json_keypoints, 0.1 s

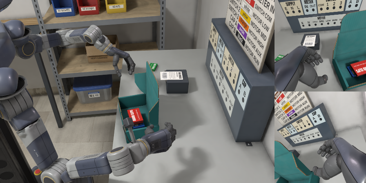R 548 -345 959, 33 86 -40, 94 -33 8, 38, tips 15 20 124, 21 73 125, 4 73 125, -12 74 122, -27 76 109. L 524 49 954, 0 -50 -86, -100 0 -1, 38, tips 15 -20 124, 21 -73 125, 4 -73 125, -13 -74 122, -27 -76 109. Base. Camera 310 -941 1614, 21 77 -61, 95 -29 -4
{"right": {"points": [508.1, -447.2, 1007.5, 520.5, -335.1, 957.3, 575.0, -354.0, 961.7], "thumb": [14.9, 20.1, 124.1], "index": [21.0, 73.1, 125.4], "middle": [4.3, 72.9, 125.4], "ring": [-12.4, 74.1, 121.8], "little": [-27.3, 76.3, 109.4]}, "left": {"points": [523.4, 109.4, 1057.2, 494.8, 49.1, 953.4, 552.6, 48.9, 953.7], "thumb": [14.9, -20.4, 124.1], "index": [20.7, -73.0, 125.2], "middle": [4.0, -73.3, 125.0], "ring": [-12.7, -74.0, 121.6], "little": [-27.1, -76.3, 109.3]}, "base": [0.0, 0.0, 0.000]}

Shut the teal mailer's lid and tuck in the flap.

{"right": {"points": [519.0, -446.5, 994.9, 531.2, -328.1, 962.1, 586.2, -347.5, 964.6], "thumb": [15.0, 19.9, 124.2], "index": [21.0, 73.0, 125.5], "middle": [4.3, 73.1, 125.5], "ring": [-12.4, 73.9, 121.7], "little": [-27.3, 76.1, 109.4]}, "left": {"points": [534.3, 123.2, 1048.4, 508.5, 45.3, 956.2, 566.7, 47.2, 956.6], "thumb": [15.0, -20.0, 124.1], "index": [21.1, -73.3, 125.3], "middle": [4.0, -73.5, 125.1], "ring": [-12.7, -74.7, 121.5], "little": [-27.1, -76.1, 109.3]}, "base": [0.1, 0.2, 0.000]}
